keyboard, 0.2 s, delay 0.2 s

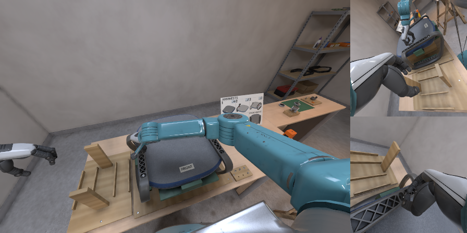R -176 516 336, -1 100 0, -73 -1 68, 0, tips 17 34 107, 19 55 108, 7 44 66. L -474 402 190, 0 100 0, -76 0 -65, 50, tips 15 -14 124, 21 -79 125, 4 -79 125. Base. Head -17 41. Camera 787, 0 66 75, 100 0 0

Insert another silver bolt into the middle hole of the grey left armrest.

R> a1 f5 k1 j1
